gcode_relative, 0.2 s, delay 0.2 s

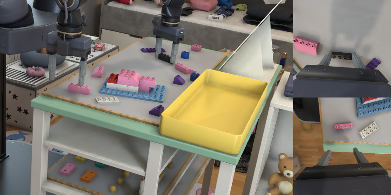R 391 -346 76, 0 0 -100, 99 14 0, 74. L 493 204 27, 0 0 -100, -93 36 0, 63. Base. Camera 1007 -1461 545, -30 88 -37, 92 36 12

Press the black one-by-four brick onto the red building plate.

T2 G91 G1 X-2.9 Y-26.9 Z29.3 A-0.4 B0.2 C-4.1 S53.1
